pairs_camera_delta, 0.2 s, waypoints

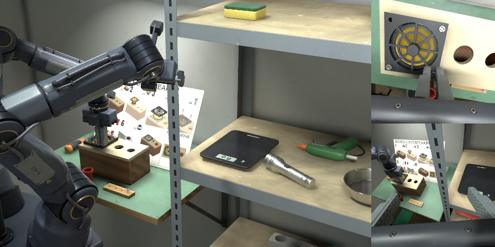R -70 -108 1275, 7 12 99, 99 12 -9, 110. L -285 63 1800, 2 92 39, 89 16 -42, 8. Base. Camera 876, -2 -92 -39

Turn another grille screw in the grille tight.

R: position x=+0 y=+0 z=+0 rotation rx=+0.0 ry=+0.0 rz=+0.0 | L: position x=+0 y=+0 z=+0 rotation rx=-0.6 ry=-15.2 rz=-6.5 grip=+15 | base forward=+0 left=+0 turn_left=+0.0
